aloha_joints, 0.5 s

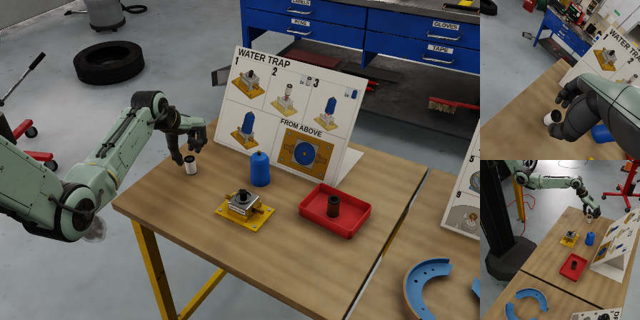R joints -25 19 78 -8 -61 14, 657 267 70, 0 0 -100, 97 23 0, 48, tips 19 23 148, 31 90 150, 8 90 150, -13 48 79. Torso joints 805. Camera 76 -555 824, 54 57 -62, 68 -73 -7
[-0.442, 0.333, 1.353, -0.143, -1.058, 0.244, 0.42, 0.019, 0.023, 0.148, 0.031, 0.090, 0.150, 0.008, 0.090, 0.150, -0.013, 0.048, 0.079, 0.805]

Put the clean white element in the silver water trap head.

[-0.442, 0.334, 1.277, -0.150, -0.981, 0.257, 0.20, 0.020, 0.036, 0.148, 0.031, 0.075, 0.150, 0.008, 0.075, 0.150, -0.013, 0.048, 0.080, 0.805]
